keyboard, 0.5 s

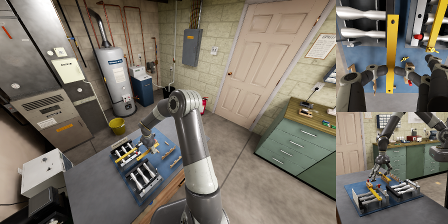R -149 788 532, -2 100 2, -69 -3 72, 13, tips 0 -22 160, 30 95 176, 0 14 160, -30 101 174. Base. Camera 923, 0 61 79, 100 0 0

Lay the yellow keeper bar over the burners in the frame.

> d1 f1 s122 x13 thumb 0 1 -1 middle 0 1 1
